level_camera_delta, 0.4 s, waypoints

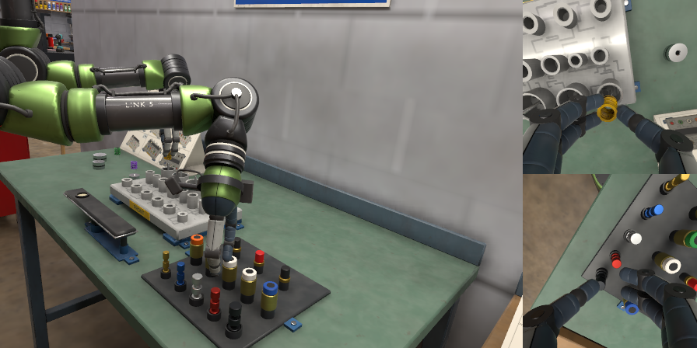R -40 319 520, 0 100 0, 7 0 100, 23, tips 0 -20 145, 12 19 146, -12 19 146. L -251 313 1086, 2 100 -4, -49 4 87, 13, tips 0 15 145, 12 -15 147, -12 -15 147. Base. Camera 440, 3 32 95, 100 -9 0

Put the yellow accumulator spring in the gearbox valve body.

R500500500500500500501t500500500i500500500m500500500 L501503500499500499487t500492497i500507498m500507498 B500500500
